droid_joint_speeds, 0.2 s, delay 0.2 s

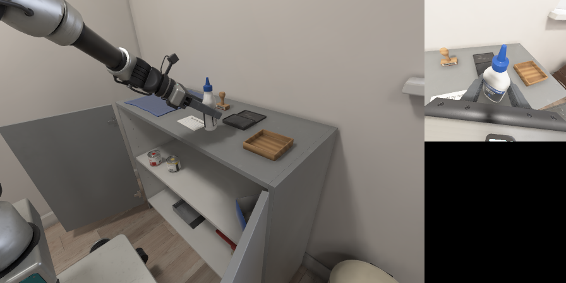R joints 39 27 57 114 79 -44 107, 648 -41 456, 74 -33 -59, -41 -91 0, 60. Torso joints 20. Camera 199 -533 730, 57 65 -51, 72 -69 -7

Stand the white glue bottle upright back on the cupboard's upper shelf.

[0.26, -0.50, 0.27, 0.57, 0.15, 0.02, 0.39, 0.56, 0.002]
